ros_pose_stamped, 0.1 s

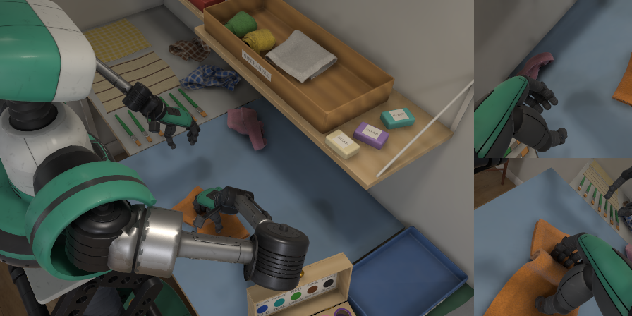R 325 -16 19, 0 0 -100, -8 100 0, 69, tips 15 4 124, 21 89 125, 4 88 125, -13 85 122, -27 86 110. L 377 208 106, -1 -1 -100, -97 24 1, 40, tips 15 -19 124, 21 -75 125, 4 -75 125, -12 -75 121, -28 -78 109. Base. Camera -26 -653 1092, 38 55 -75, 83 -56 1
right_pose: {position: {x: 0.3246, y: -0.0162, z: 0.0191}, orientation: {x: 0.042, y: -0.999, z: -0.001, w: 0.002}}
right_gripper: {position: 0.0693}
right_thumb: {thumb_x: 0.0150, thumb_y: 0.0039, thumb_z: 0.1239}
right_index: {index_x: 0.0206, index_y: 0.0887, index_z: 0.1251}
right_middle: {middle_x: 0.0043, middle_y: 0.0876, middle_z: 0.1250}
right_ring: {ring_x: -0.0128, ring_y: 0.0848, ring_z: 0.1219}
right_little: {little_x: -0.0269, little_y: 0.0859, little_z: 0.1098}
left_pose: {position: {x: 0.3765, y: 0.2083, z: 0.1060}, orientation: {x: 0.618, y: -0.786, z: 0.001, w: 0.007}}
left_gripper: {position: 0.0403}
left_thumb: {thumb_x: 0.0151, thumb_y: -0.0192, thumb_z: 0.1242}
left_index: {index_x: 0.0209, index_y: -0.0746, index_z: 0.1254}
left_middle: {middle_x: 0.0040, middle_y: -0.0745, middle_z: 0.1253}
left_ring: {ring_x: -0.0122, ring_y: -0.0749, ring_z: 0.1215}
left_little: {little_x: -0.0276, little_y: -0.0776, little_z: 0.1091}
base: {forward: 0.0000, left: 0.0000, turn_left: 0.000}

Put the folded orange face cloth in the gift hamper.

right_pose: {position: {x: 0.3247, y: -0.0163, z: 0.0174}, orientation: {x: 0.042, y: -0.999, z: 0.000, w: 0.003}}
right_gripper: {position: 0.0399}
right_thumb: {thumb_x: 0.0160, thumb_y: 0.0281, thumb_z: 0.1229}
right_index: {index_x: 0.0206, index_y: 0.0771, index_z: 0.1256}
right_middle: {middle_x: 0.0043, middle_y: 0.0816, middle_z: 0.1250}
right_ring: {ring_x: -0.0128, ring_y: 0.0830, ring_z: 0.1219}
right_little: {little_x: -0.0272, little_y: 0.0850, little_z: 0.1094}
left_pose: {position: {x: 0.3767, y: 0.2084, z: 0.1058}, orientation: {x: 0.618, y: -0.786, z: 0.001, w: 0.007}}
left_thumb: {thumb_x: 0.0145, thumb_y: -0.0185, thumb_z: 0.1240}
left_index: {index_x: 0.0208, index_y: -0.0741, index_z: 0.1254}
left_middle: {middle_x: 0.0039, middle_y: -0.0753, middle_z: 0.1252}
left_ring: {ring_x: -0.0123, ring_y: -0.0754, ring_z: 0.1215}
left_little: {little_x: -0.0276, little_y: -0.0783, little_z: 0.1091}
base: {forward: -0.0001, left: 0.0000, turn_left: 0.000}
